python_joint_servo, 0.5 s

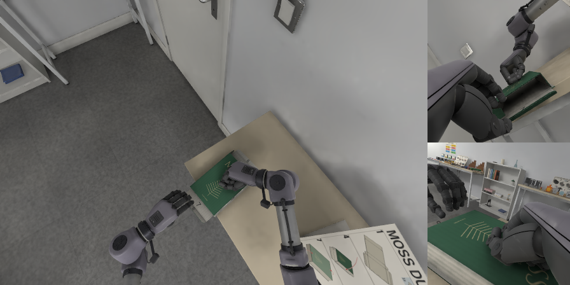R joints -14 -3 112 53 -76 -44, 345 -66 22, -10 51 -85, 68 66 31, 0, tips 34 65 102, 22 42 64, 5 40 64, -11 37 58, -27 36 55. L joints -29 4 90 -75 58 61, 291 76 32, 39 -61 -69, -38 58 -72, 28, tips 15 -24 124, 22 -67 125, 5 -67 125, -13 -67 122, -32 -68 109. Torso joints 504. Base. Head -8 69. Camera 216 -8 792, 36 -5 -93, -14 -99 0
right.servo_j([-0.240, -0.058, 1.957, 0.932, -1.334, -0.760])
right.gripper.move(0.000)
right.move_thumb(0.034, 0.065, 0.102)
right.move_index(0.022, 0.042, 0.064)
right.move_middle(0.005, 0.040, 0.064)
right.move_ring(-0.011, 0.037, 0.058)
right.move_little(-0.027, 0.036, 0.055)
left.servo_j([-0.502, 0.078, 1.575, -1.312, 1.013, 1.056])
left.gripper.move(0.028)
left.move_thumb(0.015, -0.024, 0.124)
left.move_index(0.022, -0.067, 0.125)
left.move_middle(0.005, -0.067, 0.125)
left.move_ring(-0.013, -0.067, 0.122)
left.move_little(-0.032, -0.068, 0.109)
torso.move(0.504)
base.move(0.000, 0.000, 0.000)
head.move(-0.139, 1.200)

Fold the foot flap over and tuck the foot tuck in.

right.servo_j([-0.240, -0.054, 1.937, 0.941, -1.327, -0.768])
right.move_thumb(0.031, 0.061, 0.106)
right.move_ring(-0.011, 0.038, 0.059)
right.move_little(-0.027, 0.037, 0.054)
left.servo_j([-0.467, 0.044, 1.461, -1.159, 1.124, 0.894])
left.gripper.move(0.026)
left.move_thumb(0.015, -0.026, 0.124)
left.move_index(0.023, -0.067, 0.126)
left.move_ring(-0.012, -0.068, 0.122)
